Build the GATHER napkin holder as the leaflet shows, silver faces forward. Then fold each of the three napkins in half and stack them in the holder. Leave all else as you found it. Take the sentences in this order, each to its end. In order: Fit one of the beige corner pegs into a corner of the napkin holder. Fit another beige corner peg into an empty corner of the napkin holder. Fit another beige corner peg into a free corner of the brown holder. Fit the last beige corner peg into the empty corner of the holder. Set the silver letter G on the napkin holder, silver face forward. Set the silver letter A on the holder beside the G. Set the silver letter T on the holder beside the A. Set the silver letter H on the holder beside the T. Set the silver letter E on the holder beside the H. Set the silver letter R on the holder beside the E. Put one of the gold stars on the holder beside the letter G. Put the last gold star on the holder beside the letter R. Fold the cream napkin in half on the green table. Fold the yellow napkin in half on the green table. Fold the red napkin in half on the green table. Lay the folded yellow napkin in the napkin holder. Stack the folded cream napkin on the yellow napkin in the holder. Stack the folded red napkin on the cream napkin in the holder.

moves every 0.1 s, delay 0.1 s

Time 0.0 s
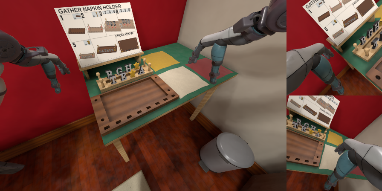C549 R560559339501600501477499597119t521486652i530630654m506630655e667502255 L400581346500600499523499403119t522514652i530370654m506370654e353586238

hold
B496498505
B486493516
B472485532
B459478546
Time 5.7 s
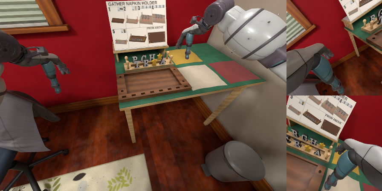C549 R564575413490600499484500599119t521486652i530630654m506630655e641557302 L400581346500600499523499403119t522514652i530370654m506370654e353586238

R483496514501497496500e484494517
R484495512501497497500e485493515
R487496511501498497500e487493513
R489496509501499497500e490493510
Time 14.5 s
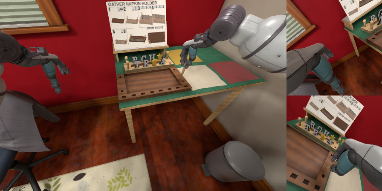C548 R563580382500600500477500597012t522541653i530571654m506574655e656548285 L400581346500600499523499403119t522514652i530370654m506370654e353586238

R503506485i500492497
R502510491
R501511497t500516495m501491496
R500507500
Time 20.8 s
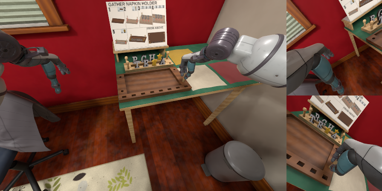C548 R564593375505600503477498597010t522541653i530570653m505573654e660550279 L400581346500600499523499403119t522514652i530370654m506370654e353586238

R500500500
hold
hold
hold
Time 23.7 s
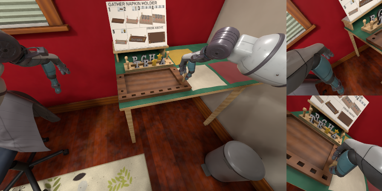C549 R564593375504600503477498597029t522534654i530582655m506583654e660550279 L400581346500600499523499403119t522514652i530370654m506370654e353586238

R501497501499500502500
R501497501498500503500
R501497501
R501497501499500502500
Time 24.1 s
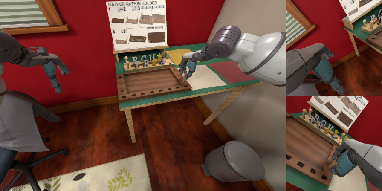C549 R564592375503600502477499597028t522534654i530582655m506583654e660549279 L400581346500600499523499403119t522514652i530370654m506370654e353586238

R501498500499500502500
hold
hold
hold
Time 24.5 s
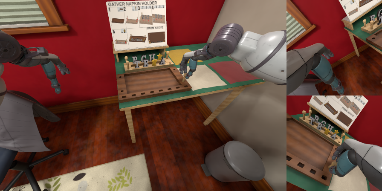C549 R564591375500600500477500597028t522534654i530582655m506583654e660549278 L400581346500600499523499403119t522514652i530370654m506370654e353586238

Rt499506499i499497500m500497500
Rt499507499i499495500m500495500
Ri500495500
Rt500504500i500495500m500495500
Rt500500501i500495500m500495500
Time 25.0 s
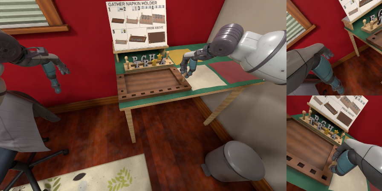C549 R564591375500600500477500597018t521540653i530578655m506579654e660549278 L400581346500600499523499403119t522514652i530370654m506370654e353586238

Rt500499500i500499500m499500500
Rt501511497i500494498m500498499
Rt503523492i500488495m500495497
Rt503529489i499483493m501491496
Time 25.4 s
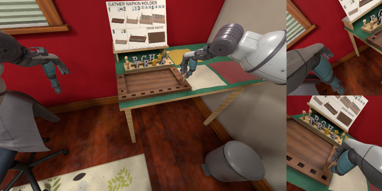C548 R564591375500600500477500597017t521539654i530575655m505577655e660549278 L400581346500600499523499403119t522514652i530370654m506370654e353586238

Rt502519493i499489496m501492497
Rt501514495i500493498m501491496
Rt499513495i500495498m501488495
Rt499516494i500493497m501487494
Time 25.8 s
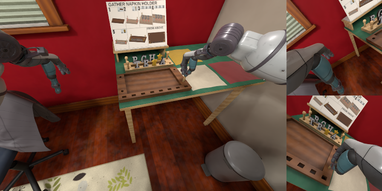C548 R564590375500600500477500597004t524549651i530567652m505578655e660549279 L400581346500600499523499403119t522514652i530370654m506370654e353586238

Rt498517493
Rt498519493i499492497m501485494
R500504500t498518493
R499507499m501484494
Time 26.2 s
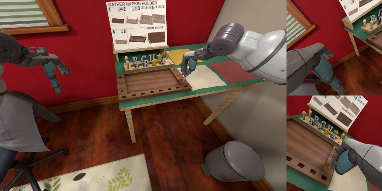C548 R564590375500600500477500597003t524549651i530566652m505578655e660549279 L400581346500600499523499403119t522514652i530370654m506370654e353586238

R499509498
R499511498
R500512499t497517493i500490496
Rt500520492m502488496
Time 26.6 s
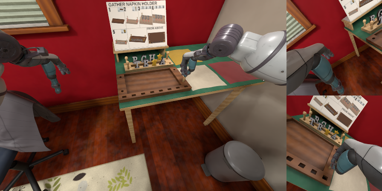C548 R563591375500600501477499597002t524550651i529566651m504577654e660549279 L400581346500600499523499403119t522514652i530370654m506370654e353586238

R501512500
R501513500
hold
hold
R501514500
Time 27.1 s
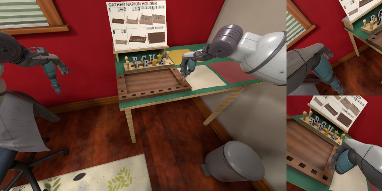C548 R563591375500600502477498597001t525550651i530565651m505577654e661549279 L400581346500600500523499403119t522514652i530370654m506370654e353586238

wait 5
R501511501
R501509501
R501506500
R501504500
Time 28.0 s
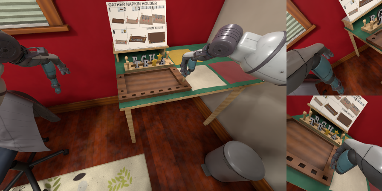C548 R563591375500600501477499597001t525550651i530565651m505578654e660549279 L400581346500600499523499403119t522514652i530370654m506370654e353586238

R501503500
R501502500
R501501500
R500500500
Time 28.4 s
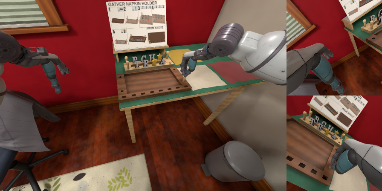C548 R563590375500600500477499597001t525550651i530565651m505578655e660549278 L400581346500600499523499403119t522514652i530370654m506370654e353586238

hold
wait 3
Rt500520492i499490496m501487495
hold
hold
